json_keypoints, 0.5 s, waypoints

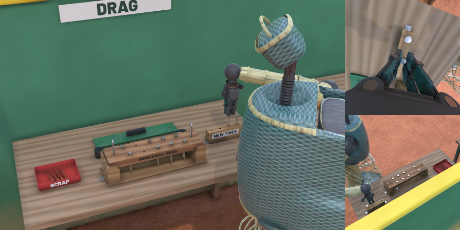R 340 -624 925, 0 0 -100, -62 78 0, 13. Camera 27 1431 2116, 25 -82 -51, -96 -29 0
{"arm": {"points": [339.9, -624.8, 1044.7, 350.8, -637.5, 924.7, 330.0, -611.3, 924.7]}}

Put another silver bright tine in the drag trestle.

{"arm": {"points": [359.2, -600.0, 1173.8, 365.5, -607.5, 1053.7, 353.1, -591.9, 1053.8]}}
